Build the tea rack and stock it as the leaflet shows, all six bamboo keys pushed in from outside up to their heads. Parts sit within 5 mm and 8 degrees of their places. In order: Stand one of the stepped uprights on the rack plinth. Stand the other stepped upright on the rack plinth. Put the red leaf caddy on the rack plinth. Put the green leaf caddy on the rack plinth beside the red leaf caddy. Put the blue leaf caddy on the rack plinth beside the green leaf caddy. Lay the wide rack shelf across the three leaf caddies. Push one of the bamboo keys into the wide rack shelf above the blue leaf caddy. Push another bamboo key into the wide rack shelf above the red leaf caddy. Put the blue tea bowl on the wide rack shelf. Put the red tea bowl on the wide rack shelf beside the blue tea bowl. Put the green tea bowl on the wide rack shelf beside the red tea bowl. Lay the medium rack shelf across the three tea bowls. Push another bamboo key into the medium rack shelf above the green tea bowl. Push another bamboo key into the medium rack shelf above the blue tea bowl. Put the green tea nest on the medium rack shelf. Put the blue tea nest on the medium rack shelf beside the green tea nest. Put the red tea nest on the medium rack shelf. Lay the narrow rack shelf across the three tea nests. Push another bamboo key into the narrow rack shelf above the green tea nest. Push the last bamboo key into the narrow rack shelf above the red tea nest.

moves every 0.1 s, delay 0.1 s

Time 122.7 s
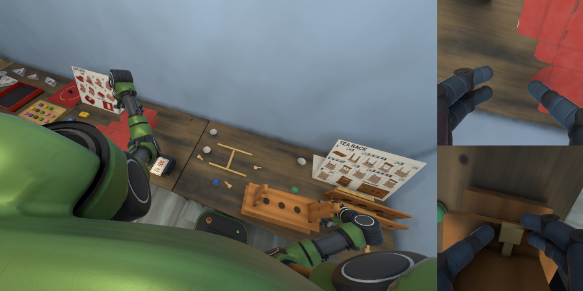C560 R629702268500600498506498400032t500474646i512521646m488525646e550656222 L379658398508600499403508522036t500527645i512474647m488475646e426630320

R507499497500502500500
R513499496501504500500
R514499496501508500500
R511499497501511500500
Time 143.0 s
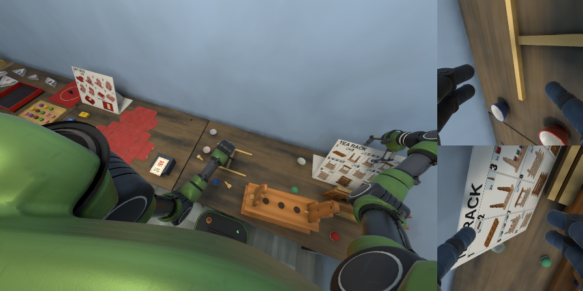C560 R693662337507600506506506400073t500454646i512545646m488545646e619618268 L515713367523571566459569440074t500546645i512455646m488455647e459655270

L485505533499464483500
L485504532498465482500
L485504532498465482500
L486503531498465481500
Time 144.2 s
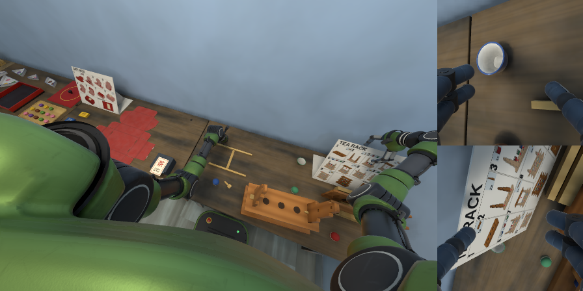C560 R693662337507600506506506400073t500454646i512545646m488545646e619618267 L499717400483577562582546466074t500546645i512455646m488455647e464650292

L484499526496467479500
L484499525496468478500
L484499524496469479500
L486498521497473481500
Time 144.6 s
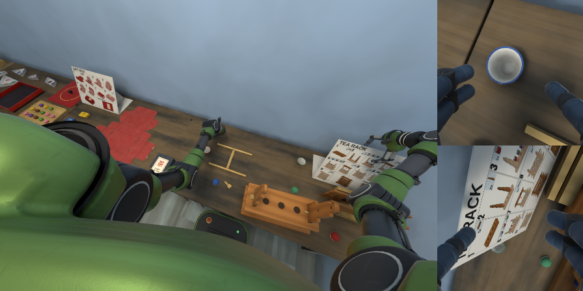C560 R693662337507600506506506400073t500454646i512545646m488545646e619618267 L494718409481585550598522501074t500546645i512455646m488455647e464647300

L488498517498478485500
L492499510499486490500
hold
hold
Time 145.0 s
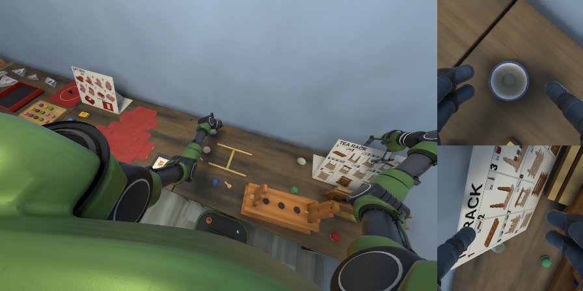C560 R693662337507600506506506400073t500454646i512545646m488545646e620618267 L490718416485590542596503529074t500546645i512455646m488455647e463644305

hold
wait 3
L499500498
hold
hold
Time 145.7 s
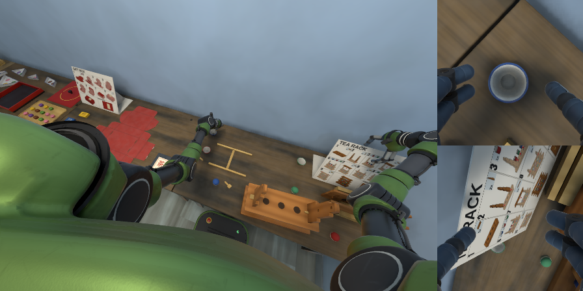C560 R693662337507600506506506400073t500454646i512545646m488545646e620618267 L489718416485590542595502530074t500546645i512455646m488455647e463644305

hold
L499509500
L499519500
L499526500
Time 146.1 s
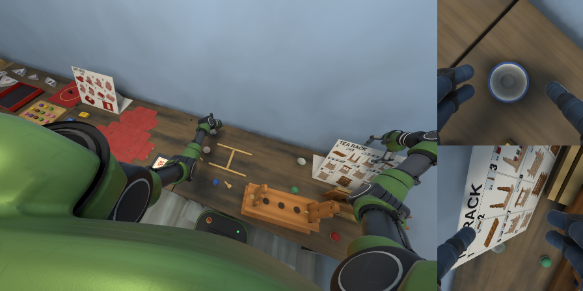C560 R693662337507600506506506400073t500454646i512545646m488545646e620618267 L490720416485590542595502530074t500546645i512455646m488455647e463644306

L499526501
L499524500
L499520499
L499513498
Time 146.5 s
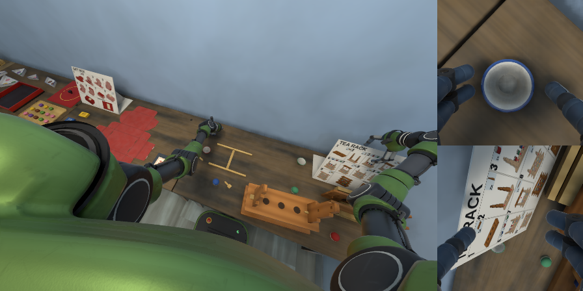C560 R693662337507600506506506400073t500454646i512545646m488545646e620618267 L490729416485590542595502530074t500546645i512455646m488455647e464641311

L499505499500500500500
hold
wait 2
Lt500495500i500505500m500505500
hold
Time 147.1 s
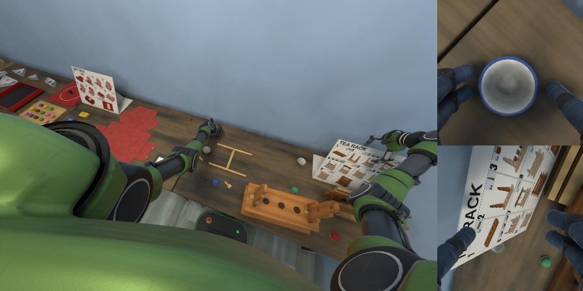C560 R693662337507600506506506400073t500454646i512545646m488545646e619618267 L490732416485590541595502531074t500546645i512455646m488455647e464639314

Lt500495500i500505500m500505500
Lt500495500i500505500m500505500
Lt500495500i500505500m500505500
Lt500495500i500505500m500505500
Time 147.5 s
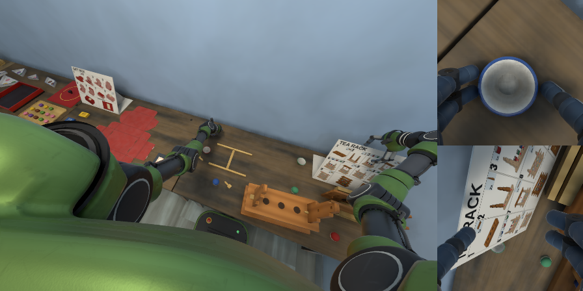C560 R693662337507600506506506400073t500454646i512545646m488545646e619618267 L490732416485590541595502531063t500540645i512461646m488460647e464639314

Lt500495500i500505500m500505500
Lt500495500i500505500m500505500
Lt500495500i500505500m500505500
Lt500495500i500501500m500505500
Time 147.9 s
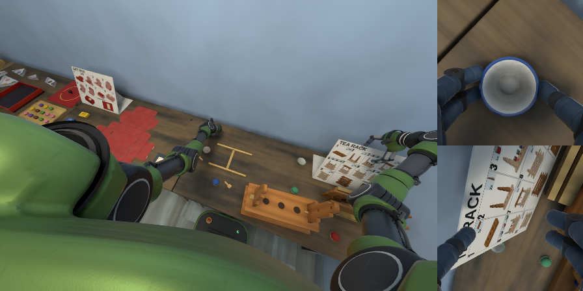C560 R693662337507600506506506400073t500454646i512545646m488545646e620618267 L490732416485590541595502531050t500534645i512466647m488467647e464639314

Lt500501500m500505500
Lt500498500i500503500m500502500
Lt500494499i500506499m500504499
Lt500489498i500507499m500506499
L499494499
L499485499i500507499m500507498
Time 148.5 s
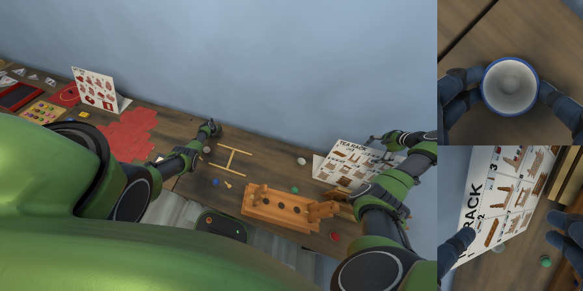C560 R693662337507600506506506400073t500454646i512545646m488545646e619618267 L490732416485590541595502531047t500533645i512467647m488469647e464639314

L499478499i500508499
L499476498
L499480499
L499488499
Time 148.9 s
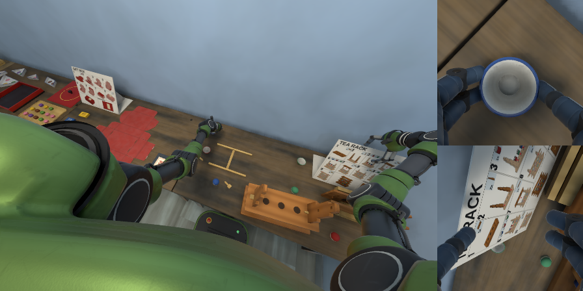C560 R693662337507600506506506400073t500454646i512545646m488545646e619618267 L490726416485590541595502530047t500532645i512467647m488469646e463642309

hold
hold
hold
hold
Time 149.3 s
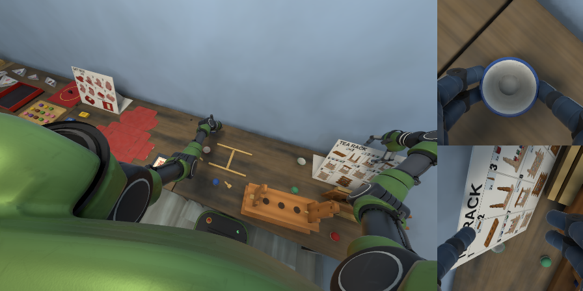C560 R693662337507600506506506400073t500454646i512545646m488545646e619618267 L490723416485590541595502531047t500532645i512468647m488469646e463642308

L505498493499509504500
L512497488499519508500
L519496482499529511500
L523496479499534512500
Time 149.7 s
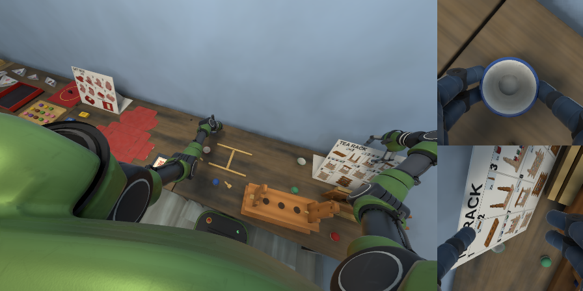C560 R693662337507600506506506400073t500454646i512545646m488545646e620618267 L491723414485589542597506521047t500532645i512468647m488469646e464643307

L524495477499537513500
L524495477499538512500
L524494476500539512500
L523494476501539511500
